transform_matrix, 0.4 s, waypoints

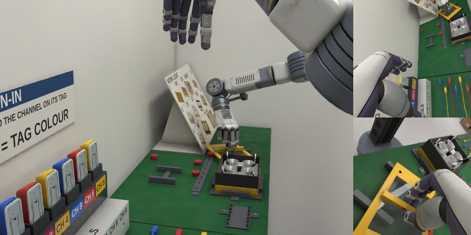R 434 -468 40, 0 0 -100, -48 88 0, 8, tips 16 34 124, 24 56 126, 7 57 125, -10 40 62, -21 40 55. L 440 270 479, 0 0 -100, -42 91 0, 96, tips 15 12 123, 21 -106 124, 4 -106 125, -13 -107 122, -28 -104 102. Base. Camera 307 1038 538, 20 -95 -25, -98 -22 2
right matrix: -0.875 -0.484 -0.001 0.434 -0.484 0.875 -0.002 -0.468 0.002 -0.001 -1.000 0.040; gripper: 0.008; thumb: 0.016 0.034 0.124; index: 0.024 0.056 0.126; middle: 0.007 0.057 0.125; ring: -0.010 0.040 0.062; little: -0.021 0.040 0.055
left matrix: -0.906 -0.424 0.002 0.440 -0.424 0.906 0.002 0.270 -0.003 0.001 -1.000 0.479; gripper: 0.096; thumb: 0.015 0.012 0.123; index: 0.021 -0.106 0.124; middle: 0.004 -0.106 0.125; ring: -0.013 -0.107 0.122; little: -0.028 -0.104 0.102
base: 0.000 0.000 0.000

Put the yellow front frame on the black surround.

right matrix: -0.875 -0.484 -0.001 0.434 -0.484 0.875 -0.002 -0.468 0.001 -0.001 -1.000 0.058; gripper: 0.000; thumb: 0.016 0.043 0.122; index: 0.023 0.052 0.124; middle: 0.006 0.053 0.123; ring: -0.010 0.040 0.059; little: -0.021 0.040 0.053
